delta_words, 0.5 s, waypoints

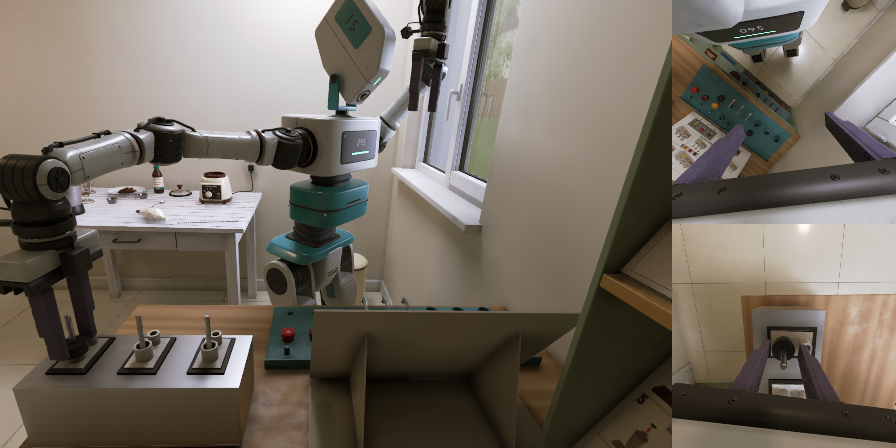R -395 372 451, 0 100 0, 8 0 100, 45. L 246 -7 1023, 0 100 0, 59 0 81, 128. Base. Camera 539, 2 33 94, 100 -5 0

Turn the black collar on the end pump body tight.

R right 0 ccw 58 L right 0 B500500500
